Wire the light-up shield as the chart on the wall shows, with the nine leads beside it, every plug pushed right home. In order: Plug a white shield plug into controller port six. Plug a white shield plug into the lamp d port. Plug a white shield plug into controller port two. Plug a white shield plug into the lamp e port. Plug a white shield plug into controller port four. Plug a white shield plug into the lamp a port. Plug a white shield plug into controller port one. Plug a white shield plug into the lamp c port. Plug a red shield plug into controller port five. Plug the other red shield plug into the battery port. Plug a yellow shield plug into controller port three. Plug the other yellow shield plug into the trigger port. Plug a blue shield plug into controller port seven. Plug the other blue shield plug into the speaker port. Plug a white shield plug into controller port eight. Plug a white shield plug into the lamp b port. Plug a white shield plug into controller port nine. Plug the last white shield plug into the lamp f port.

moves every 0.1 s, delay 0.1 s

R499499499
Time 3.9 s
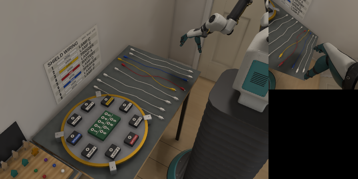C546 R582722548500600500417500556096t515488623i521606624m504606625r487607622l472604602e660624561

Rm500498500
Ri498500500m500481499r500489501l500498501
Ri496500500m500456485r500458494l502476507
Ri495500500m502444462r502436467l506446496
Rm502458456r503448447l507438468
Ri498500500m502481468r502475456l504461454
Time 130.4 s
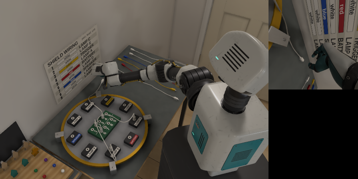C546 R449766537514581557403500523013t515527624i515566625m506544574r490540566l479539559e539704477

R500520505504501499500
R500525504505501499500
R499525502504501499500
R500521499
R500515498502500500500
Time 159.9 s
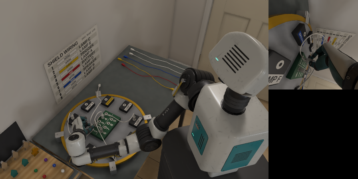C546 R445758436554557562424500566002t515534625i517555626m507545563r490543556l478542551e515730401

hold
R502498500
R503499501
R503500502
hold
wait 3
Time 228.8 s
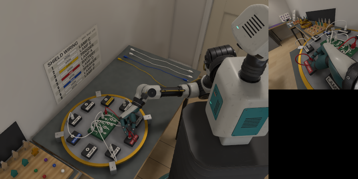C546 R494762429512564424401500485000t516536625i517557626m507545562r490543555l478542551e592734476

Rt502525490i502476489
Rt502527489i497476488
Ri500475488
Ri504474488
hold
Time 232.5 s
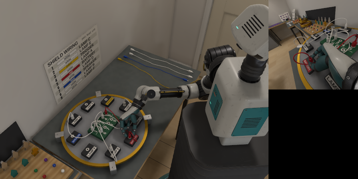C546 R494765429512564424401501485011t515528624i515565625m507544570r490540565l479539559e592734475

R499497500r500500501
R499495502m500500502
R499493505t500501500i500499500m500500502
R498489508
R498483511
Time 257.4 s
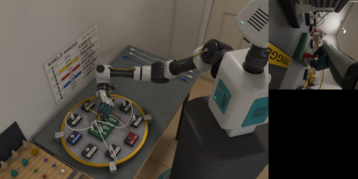C546 R456763453454559434574486435000t512535624i518556626m506545562r490543556l478542551e533715486

R500501500501501500500t507522491i497475488
Rt509523491i502472486
hold
Rt510524491
R499500499
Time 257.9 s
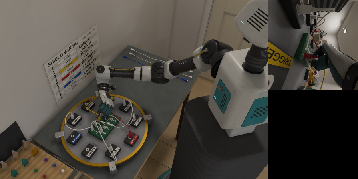C546 R456763453454560435574486434000t507537623i517556626m506545562r490543556l478542551e533715486

hold
hold
hold
hold
hold
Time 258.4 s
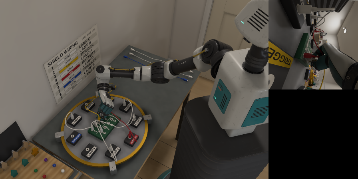C546 R456763453454560435574486434000t507537623i517555626m506545562r490543556l478542551e533715486

hold
hold
hold
hold
hold
hold
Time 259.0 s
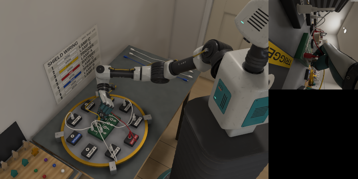C546 R456763453453560435574486434000t507537623i517555626m506545562r490543556l478542551e533715486

hold
hold
hold
hold
hold
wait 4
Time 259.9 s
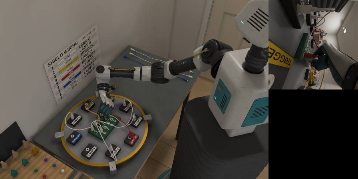C546 R456763453454560435574486434000t507537623i517555626m506545562r490543556l478542551e533715486

hold
R500501500
R499502500
R499504500
R498504499
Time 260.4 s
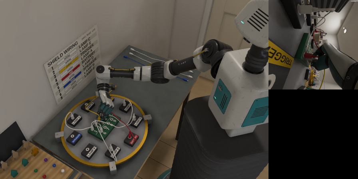C546 R456764453453560435574486434000t506537623i517556626m506545562r490543556l478542551e533715486

R497505499
R496506499
R496506500
R496506501
R497506501
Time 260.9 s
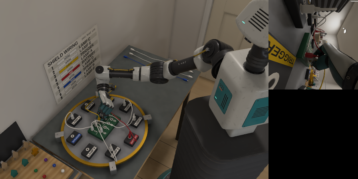C546 R456764453453559434574486435000t505538623i516557626m506545562r490543556l478542551e531714484

R498506501
R499505500
R500505500
R500505498
R500505497
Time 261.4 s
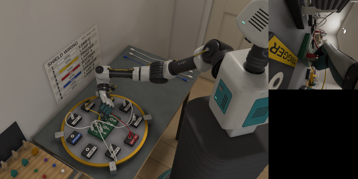C546 R456765454454559434574486435000t505539623i516557626m506545562r490543556l478542551e531714484

R499505496
R498505496
R496506496
R496506497
R497506499
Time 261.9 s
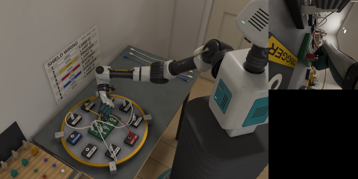C546 R456765454453559434574486435000t505539622i516557626m506545562r490543556l478542551e531714484

hold
hold
hold
R498505499i505470486
R499502499t512519493i504474489m500500502r500499501l500499501
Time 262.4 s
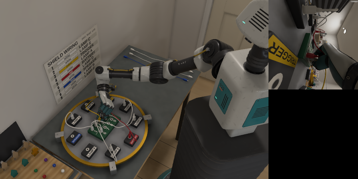C546 R456765454454559434574486435000t505539622i516557626m506545562r490543556l478542551e531713484

R501500499t511506498i502489495m500499505r500499502l501498503
R501499499t509493501i499504498m500499510r500496506l501499505
Rt508489502i498509499m500499506r500498509l500499505
Rt509489501i498510499l500499503
R502499498t507490501i498508500m500500503r500501504l500500502
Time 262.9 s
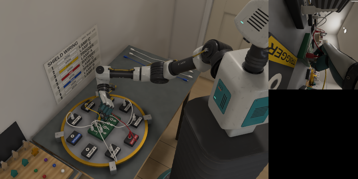C546 R456765454453560435574486434003t511534623i516560625m506543570r490540561l479540555e533715485

R502498498t506492501i499502500m500501505r500500502l500500502
Rt505494501m500500504
Rm500501505
Rm500500502
Rt501498501i500499500m500501500l501499501
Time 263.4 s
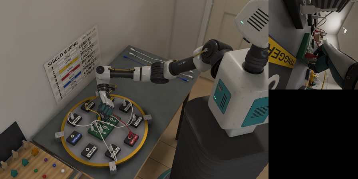C546 R456765453453560435574486434015t517526624i515567625m506543574r490540566l478540558e533715485

Rm500500499
Rt501499501
R501499499500499500500t501499501
R501499499501496501500t500500501
R500498499501493502500
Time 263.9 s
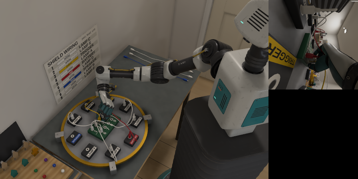C546 R456765453454560435574486435014t516526625i515566625m506544575r490540566l479539559e533715485

R499497499502488504500
R498496499503485504500
R498495498504483505500t501500500
R499494497503485504500
R501495497502490503500t500500499m499500499
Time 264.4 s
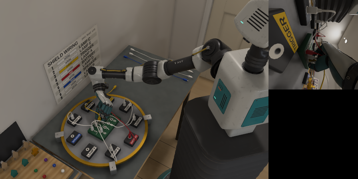C546 R456764453464560428587494451013t516527625i515566625m506544575r490540566l479539559e523708479

hold
Rt499500499
hold
Rt499501500
hold
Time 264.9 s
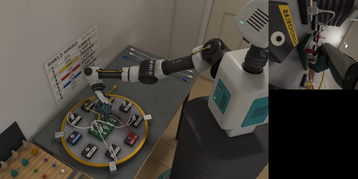C546 R455764453467560427590496456013t515527624i515566625m506544574r490540566l479539559e518704475

hold
Ri500499500m501499500
R503497499
R503496499
Rm500500501
R503497499
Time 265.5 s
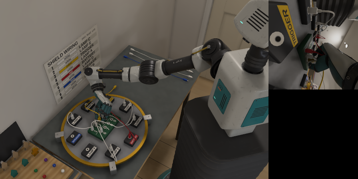C546 R456763453467560427590496456011t515528624i515565625m507543574r490540566l479539559e519705476

hold
Rm500501500
Ri500501500
Rt500505500i501495500
hold
Ri500495500
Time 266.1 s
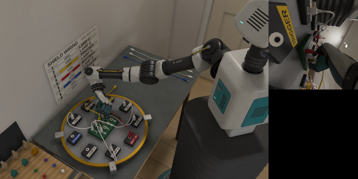C546 R456763453467560427590496456009t515530624i516564625m507544574r490540566l479539559e519705476

Rt500504500i500495500
Rt500504500i500495500
Rt500502500i501495500
Rt500499500i501494500
Rt501511496i502489496m500500499r500500499l500500499
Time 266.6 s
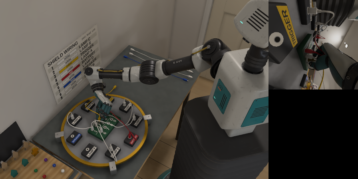C546 R456763453467560427590496456003t515533625i516558626m507544575r490540566l479539559e519705476

Rt503523491i504478490m500500497r500500497l500500498
Rt504533486i506471484l501500497
Rm500500497r500500497
Rm500500497r500500497l501501497
Rm500500497r500500497
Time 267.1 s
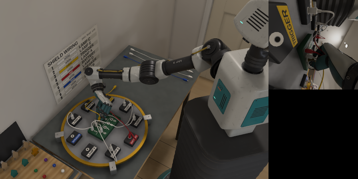C546 R456763453467560427590496456000t514535624i516555625m507544571r490540563l479539556e519705476

Rm500500497r500500497l500500498
Rm500500497r500500497l500500498
hold
R502498499m500500497r500501497l500501498
hold
R501499499m500500497
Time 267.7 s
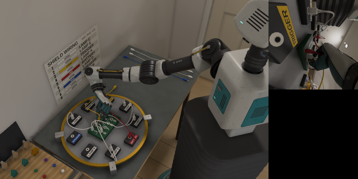C546 R456763453467560427590496456000t514535624i516555625m507544566r490540558l479540552e519705476

hold
Rm500501498r499501499l500501499
hold
hold
R505492499t504527489i505475488r500501500
R509486498t502514495i502488495m500500502r500500503l501498502
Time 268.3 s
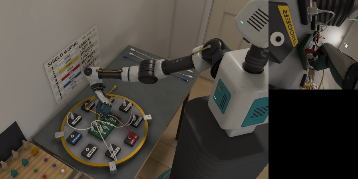C546 R456763453467560427590496456000t514535624i516556625m507545563r490541556l478542551e518703475

R510485498t501498499i500504499m499499506r500501506l500499504
Rt501493500i499510500m499499506r500499507l500498505
R503495499500500500500t501492500i499511500m500499505l500499504
Rt501493501m500500502r500500502l500500502
Rt500497500i499503500m500500502r500500502l501500502
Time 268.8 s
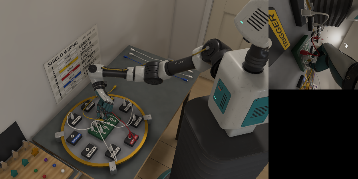C546 R458760453467560427590496456011t515528624i515565625m506544570r490541564l478539556e525710480

R502498499t500500501m500500502r500500502l501499502
Rt500501500i500499500m500500502l501499502
Rm500500502r500499501l500500502
Rm500500502
hold
Rm500500502
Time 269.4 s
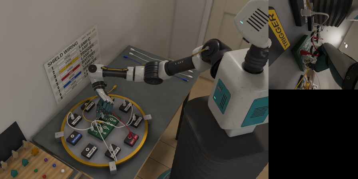C546 R458760453467560427590496456013t515528624i515567625m506544574r490540566l478539560e525710480

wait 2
R502495499501501499500
R501492499502502498500
R501487499503504495500
R501483498505506492500
R501482497506508489500
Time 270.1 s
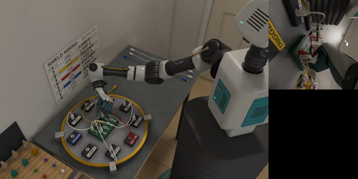C546 R458757453468564430588493453013t515528624i515567625m506544574r490540566l478539560e526710481

R500483496508509487500
R499487496508510486500
R498490496509511486500
R498494495509511485500
R498495495509511485500
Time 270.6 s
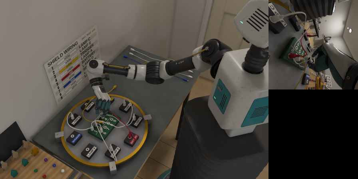C546 R457752452473578444577482438013t515528624i515567625m506544574r490540566l478539560e527711481

R498496495508511485500
R497496496509512485500
R497496495509511485500
R497496495509511485500
R497496495509511485500
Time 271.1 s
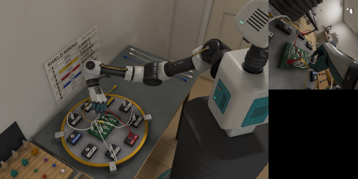C546 R455752451485590460559475423013t515528624i515567625m506544574r490540566l478539560e524710477

R497497496509511485500
R497496495509511486500
R497496495509511486500
R497496496509511486500
R497497495509511485500
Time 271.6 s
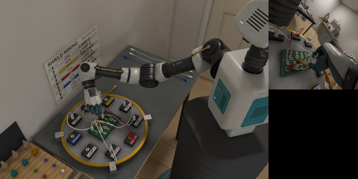C546 R454751449502597474538475411013t515528624i515567625m506544574r490540566l478539560e519706472

R497497496509510486500
R497497496508509488500
R499497497506506492500
R500497498504505495500
hold
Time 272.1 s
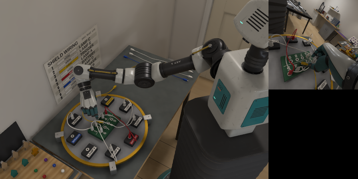C546 R453751448518597484520480404013t515528624i515567625m506544574r490540566l478539560e513700466

R501498499501501499500
R502498499
hold
hold
hold
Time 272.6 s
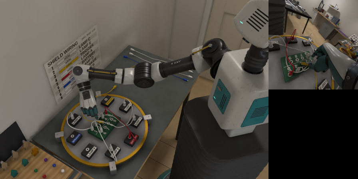C546 R453751448520597485519481404013t515528624i515567625m506544574r490540566l478539560e512699465

hold
R502500499499500500500
R503503500t500501500
R505509500498501500500t500506499i500495499m500500499r500500499l500500499
R507514501497501501500t500501500i500498500m499500500r500501500l501500500
R508517501497502501500t500505499i500495499m500500499r500500499l501500499
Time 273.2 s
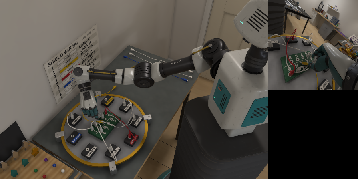C546 R453753448520597483518479404009t515530624i515564625m506544574r490540566l478539559e512699465

R507517501497502501500t500499500i500502500m500500501r500500501l501500500
R506516500t500498500i500501500
R504514500498501500500i500502501
R502511499
R502509499m500500499
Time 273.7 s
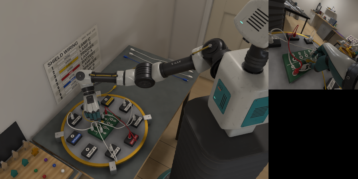C546 R455761449519596478516475404010t515530624i515565625m506544575r490540566l479539559e513701466

R502506499e486476493
R503503499t500500501m500499499e487476494
hold
R503500500501500500500
hold
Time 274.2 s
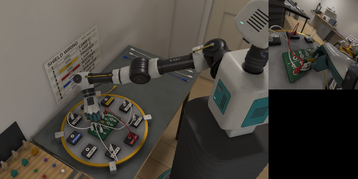C546 R455764449519596478516475405010t515529625i515565626m506544574r490540566l479539559e508691463

hold
Rt500499500
hold
R503498499t500501500i500499500
Rt500506500i500495500
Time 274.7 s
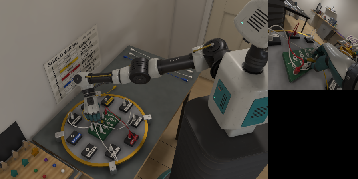C546 R455764449519596479516476404009t515530625i515565625m506543574r490540566l479539559e508691463

Ri500495500
Rt500506500i500495500
Rt500506500i501494500
Rt500502500i500497500
Rt501512496i502488496m500500499r500500498l500500499
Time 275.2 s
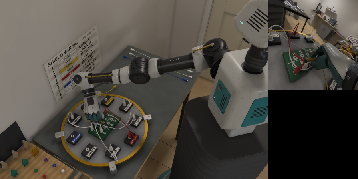C546 R455764449519596479516475404001t515535625i516559626m506543574r490540566l479539559e507690463

Rt502523491i504478491m500500497r500500497l500500498
Rt503530487i505472487l500500497
Rm500500497r500500497
Rt504528488m500500497r500500497l501501497
Rm500500497r500500497
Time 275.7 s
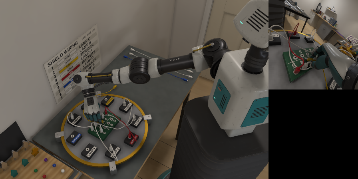C546 R455764449519596479516475404000t514537625i518557626m506544571r490540563l479539556e507690463

Rm500500497r500500497l501501498
Rm500500497r500500497l500500498
hold
Rm500500497r500501497l500500498
hold
R501498499501501500500e507513503
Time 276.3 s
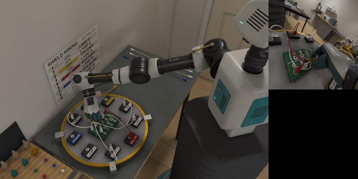C546 R455764449519596479516476404000t514537625i517557626m506544566r490540558l479540552e507690463

R501498498501502501500m500501498r499501499l500501499e517531508
R504497497503503501500e528547513
R507496496505506501500
R509496494506509501500m500500499r500502499l500501499
R508498494507511502500
